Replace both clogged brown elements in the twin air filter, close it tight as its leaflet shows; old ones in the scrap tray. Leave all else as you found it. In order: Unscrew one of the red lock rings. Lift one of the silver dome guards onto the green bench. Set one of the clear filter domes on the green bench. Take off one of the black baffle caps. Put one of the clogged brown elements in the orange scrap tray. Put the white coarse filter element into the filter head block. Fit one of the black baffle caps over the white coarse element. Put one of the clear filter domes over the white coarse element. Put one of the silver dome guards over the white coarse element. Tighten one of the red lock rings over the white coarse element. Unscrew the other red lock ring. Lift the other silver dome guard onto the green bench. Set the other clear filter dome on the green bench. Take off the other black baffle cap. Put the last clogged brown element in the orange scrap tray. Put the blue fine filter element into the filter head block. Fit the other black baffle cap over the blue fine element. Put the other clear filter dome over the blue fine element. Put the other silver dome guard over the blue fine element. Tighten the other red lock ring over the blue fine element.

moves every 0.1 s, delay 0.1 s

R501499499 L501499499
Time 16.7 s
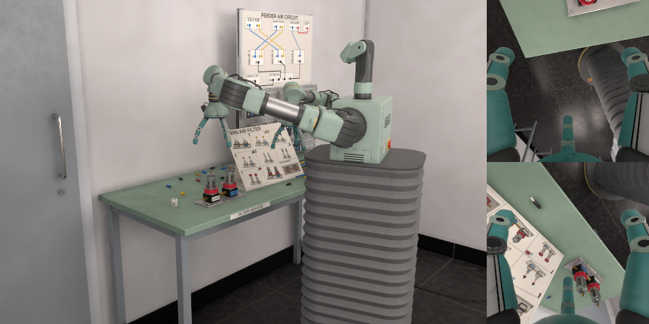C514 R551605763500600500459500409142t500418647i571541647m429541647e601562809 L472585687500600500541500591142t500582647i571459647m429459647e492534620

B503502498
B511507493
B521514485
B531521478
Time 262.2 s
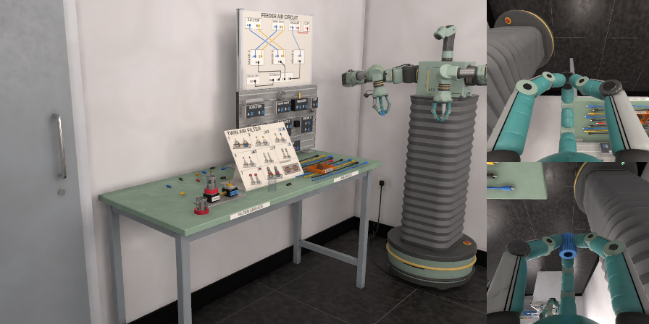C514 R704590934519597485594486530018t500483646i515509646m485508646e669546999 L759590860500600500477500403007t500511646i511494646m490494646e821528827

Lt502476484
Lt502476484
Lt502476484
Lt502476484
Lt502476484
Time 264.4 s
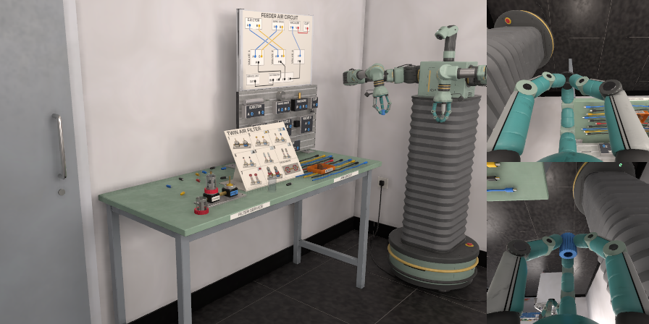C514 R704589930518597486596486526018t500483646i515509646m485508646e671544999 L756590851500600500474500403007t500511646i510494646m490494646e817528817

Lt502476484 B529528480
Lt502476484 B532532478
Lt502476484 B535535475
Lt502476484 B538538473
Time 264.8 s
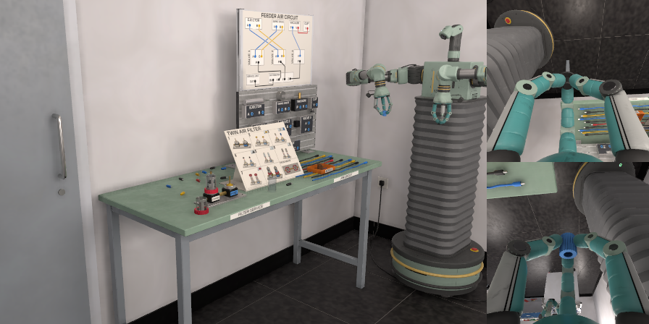C514 R702589918517597484597486519018t500483646i515509646m485508646e675544994 L749590837500600500468500405007t500511646i510494646m490494646e808528798

Lt502476484 B542541471
Lt502476484 B545543470
Lt502476484 B547545468
Lt502476484 B549548467
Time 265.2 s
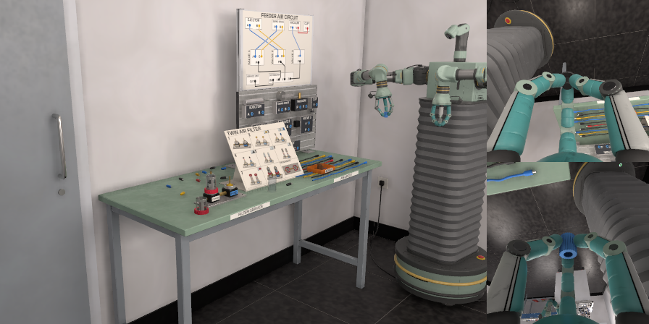C514 R699589902515597483598486511018t500483646i515509646m485508646e678544980 L738590816500600500460500408007t500511646i510494646m490494646e793528773

Lt502476484 B551550465
Lt502476484 B553551464
Lt502476484 B554552463
Lt502476484 B555553462
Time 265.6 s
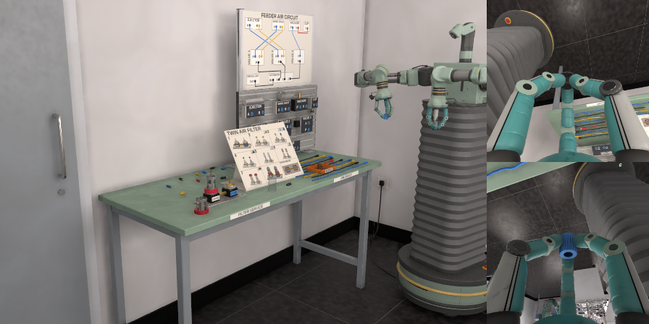C514 R693589883514597482599486501018t500483646i515509646m485508646e680544962 L723590794500600500450500413007t500511646i510494646m490494646e774528745

Lt502476484 B556553462
Lt502476484 B557554462
Lt502476484 B556554462
Lt502476484 B556554462
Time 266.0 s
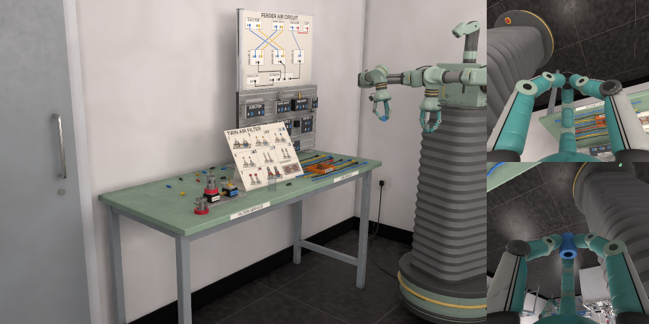C514 R684589863511597480599486490018t500483646i515509646m485508646e681544944 L705590771500600500441500419007t500511646i510494646m490494646e749528718

Lt502476484 B555553463
Lt502476484 B554552463
Rt501512494i485489491 Lt502476484 B552550464
Lt502476484 B550548465
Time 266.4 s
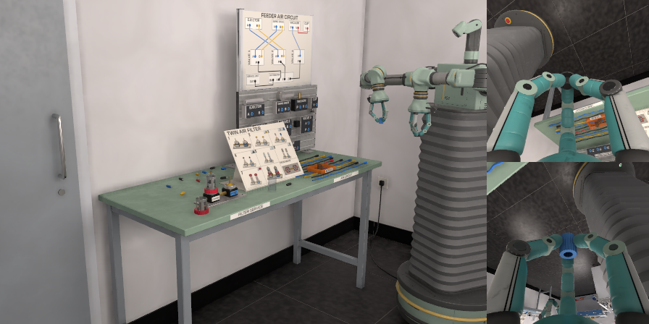C514 R674589845509597479597486479018t500483646i515509646m485508646e679544926 L685590752500600500433500426007t500511646i510494646m490494646e723528694

Lt502476484 B548547467
Lt502476484 B546545468
Lt502476484 B544542470
Lt502476484 B541539472
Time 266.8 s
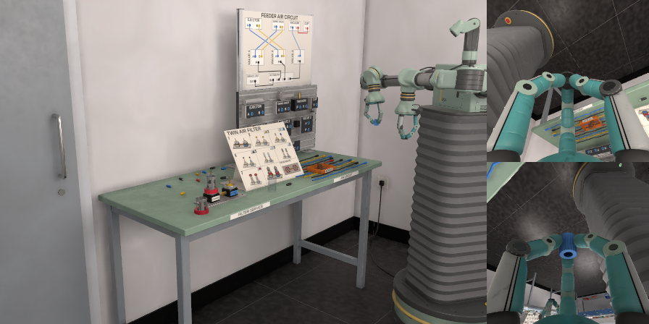C514 R664589831507597479594486470018t500483646i515509646m485508646e676544911 L666590737500600500426500433007t500511646i510494646m490494646e699528676

Lt502476484 B538537475
Rt501512494 Lt502476484 B534534477
Rt501512494 Lt502476484 B530530479
Rt501512494 Lt502476484 B527527481
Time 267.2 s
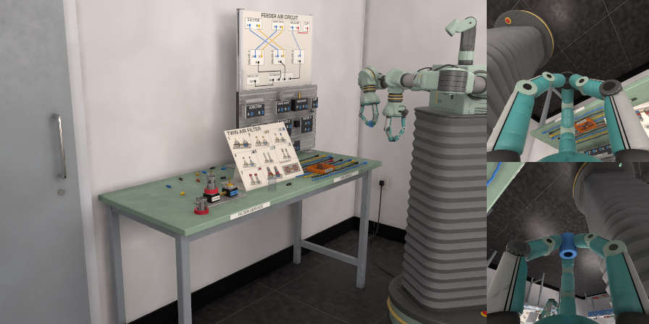C514 R655589821506597478592486464018t500483646i515509646m485508646e673544900 L650590727500600500422500438007t500511646i510494646m490494646e679528663

Rt501512494 Lt502476484 B523523484
Rt501512494 Lt502476484i467518471 B519519487
Rt501512494 Lt502476484 B515515490
Rt501512494 Lt502476484 B511511492
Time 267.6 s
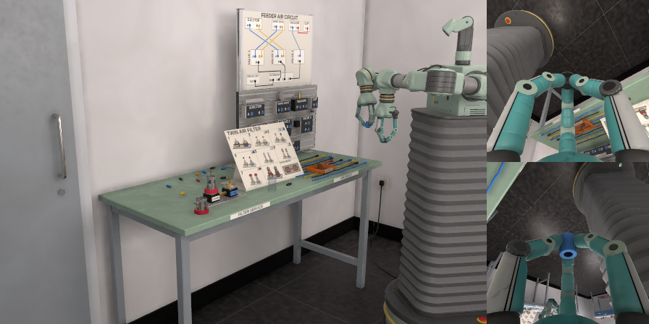C514 R650589816505597478591486460018t500483646i515509646m485508646e672544895 L642590722500600500419500441007t500511646i510494646m490494646e670528658

Rt501512494 Lt502476484 B506507495
Rt501512494 Lt502476484
Rt501512494 Lt502476484 B503502498
Rt501512494 Lt502476484 B506505496
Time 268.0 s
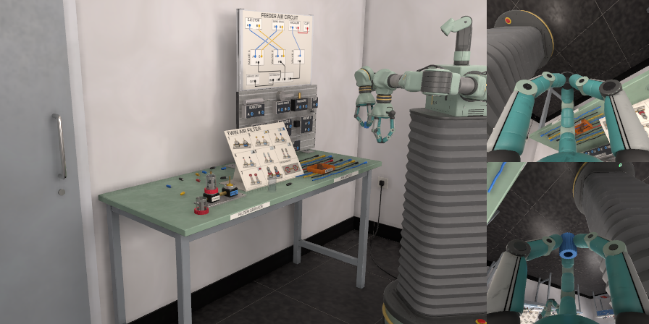C514 R649589814505597478590486459018t500483646i515509646m485508646e671544892 L639590720500600500419500442007t500511646i511494646m490494646e665528655

Rt501512494 Lt502476484 B510510493
Rt501512494 Lt502476484 B514514491
Rt501512494 Lt502476484 B519518488
Rt501512494 Lt502476484 B523522486
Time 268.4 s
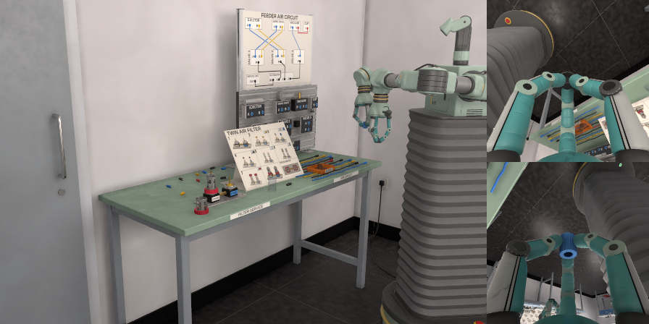C514 R645589811504597477589486457018t500483646i515509646m485508646e668544887 L633590718500600500417500444007t500511646i511494646m490494646e657528651

Rt501512494 Lt502476484 B526526483
Rt501512494 Lt502476484 B530529480
Rt501512494 Lt502476484 B533533478
Rt501512494 Lt502476484 B537536476
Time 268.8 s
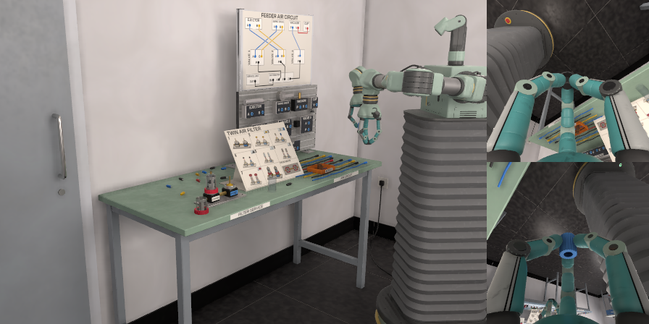C514 R636589804503597477587486452018t500483646i515509646m485508646e664544879 L619590711500600500414500449007t500511646i511494646m490494646e639528644

Rt501512494 Lt502476484 B540538474
Rt501512494 Lt502476484i466517471 B543541472
Rt501512494 Lt502476484 B546544471
Rt501512494 Lt502476484 B548546469
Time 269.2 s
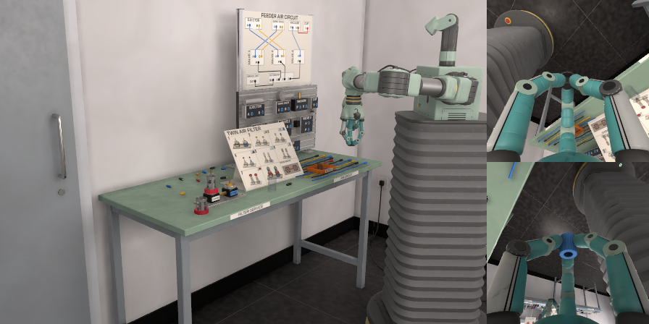C514 R623589793501597477583486445018t500483646i515509646m485508646e657544866 L599590703500600500410500456007t500511646i511494646m490494646e614528634

Rt501512494 Lt502476484 B550547468
Rt501512494 Lt502476484 B552549467
Rt501512494 Lt502476484 B554551466
Rt501512494 Lt502476484 B555552465
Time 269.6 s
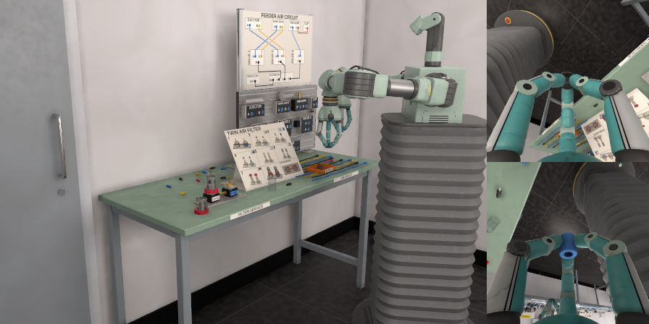C514 R607589783499597477577486438018t500483646i515509646m485508646e647544852 L574590695500600500407500464007t500511646i511494646m490494646e582528625

Rt501512494 Lt502476484 B556552464
Rt501512494 Lt502476484 B557553464
Rt501512494 Lt502476484 B557553463
Rt501512494 Lt502476484 B557553464
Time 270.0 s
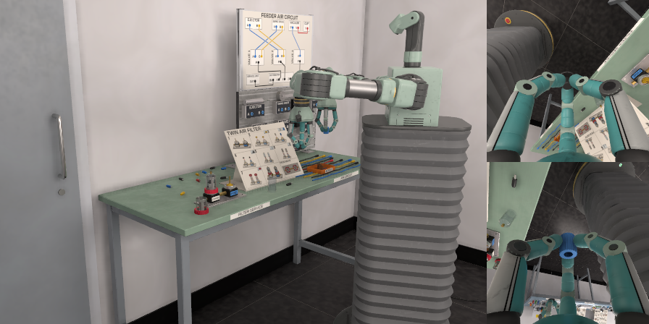C514 R589589774497597477571486431018t500483646i515509646m485508646e638544841 L549590689500600500404500473007t500511646i511494646m490494646e555528620

Rt501512494 Lt502476484 B556553464
Rt501512494 Lt502476484 B555552465
Rt501512494 Lt502476484 B554551465
Rt501512494 Lt502476484 B553550466
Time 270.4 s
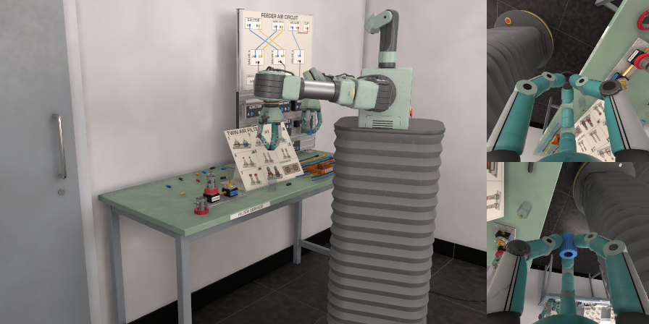C514 R569589766495597478563486424018t500483646i515509646m485508646e625544828 L520590686500600500401500483007t500511646i510494646m490494646e519528616

Rt501512494i485490491 Lt502476484 B552549467
Rt501512494 Lt502476484 B550546468
Rt501512494 Lt502476484 B547544470
Rt501512494 Lt502476484 B544542472
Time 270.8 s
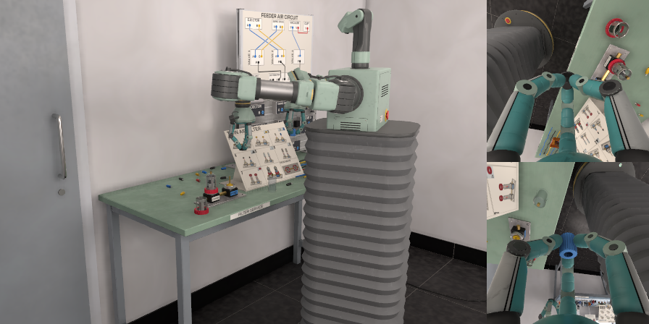C514 R548589760492597479555486418018t500483646i515509646m485508646e608544815 L491590686500600500400500494007t500511646i510494646m490494646e478528617

Rt501512494 Lt502476484 B541540473
Rt501512494 Lt502476484 B538537475
Rt501512494 Lt502476484 B535534477
Rt501512494 Lt502476484 B532530480
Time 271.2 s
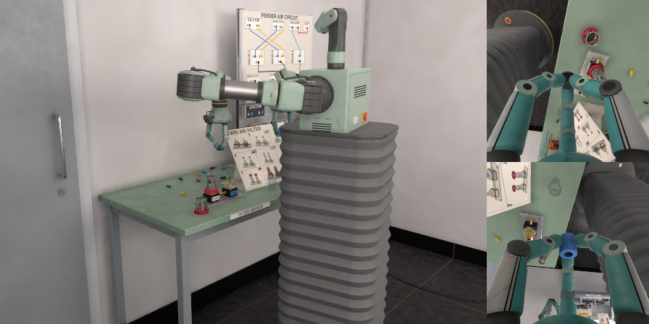C514 R533589757491597479549486414018t500483646i515509646m485508646e597544808 L471590687500600500400500501007t500511646i510494646m490494646e453528620

Rt501512494 Lt502476484 B528527482
Rt501512494 Lt502476484 B524523485
Rt501512494 Lt502476484 B520520487
Rt501512494 Lt502476484 B516516489
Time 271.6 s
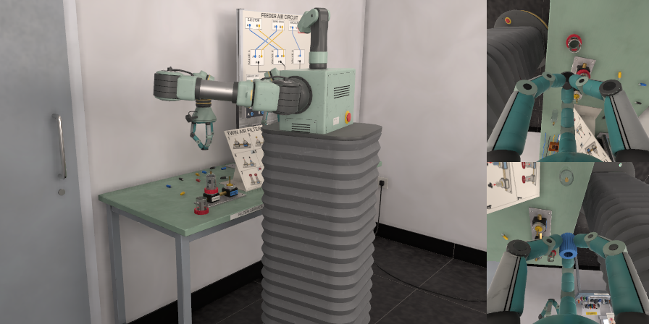C514 R523589757490597480545486412018t500483646i515509646m485508646e590544803 L457590690500600500400500506007t500511646i510494646m490494646e437528623

Rt501512494 Lt502476484 B512512492
Rt501512494 Lt502476484 B508507495
Rt501512494 Lt502476484
Rt501512494 Lt502476484
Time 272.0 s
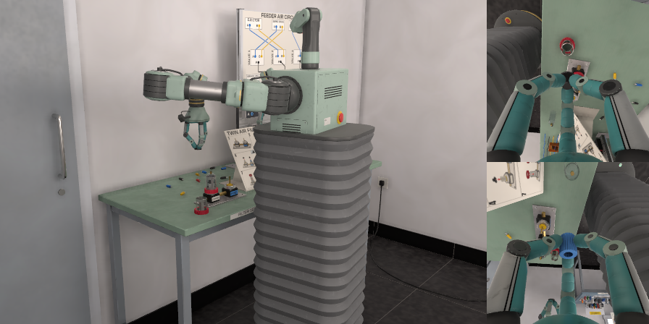C514 R520589756490597480543486411018t500483646i515509646m485508646e587544802 L453590690500600500400500507007t500511646i510494646m490494646e432528624

Rt501512494 Lt502476484
Rt501512494 Lt502476484
Rt501512494 Lt502476484
Rt501512494 Lt502476484
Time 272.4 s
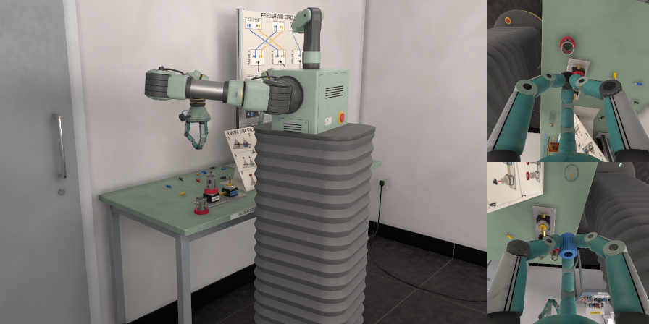C514 R521589757489597480543486411018t500483646i515509646m485508646e587544802 L454590691500600500400500507007t500511646i510494646m490494646e431528624

Rt501512494 Lt502476484
Rt501512494 Lt502476484
Rt501512494 Lt502476484
Rt501512494 Lt502476484
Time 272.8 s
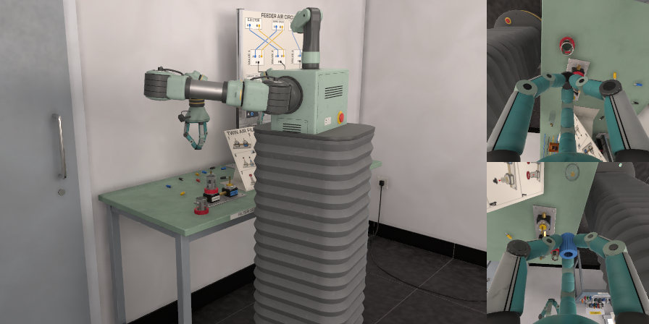C514 R520589757489597480543486411018t500483646i515509646m485508646e587544802 L453590691500600500400500507007t500511646i510494646m490494646e431528624

Rt501512494 Lt502476484
Rt501512494 Lt502477484
Rt501512494 Lt502477484
Rt501512494 Lt502476484
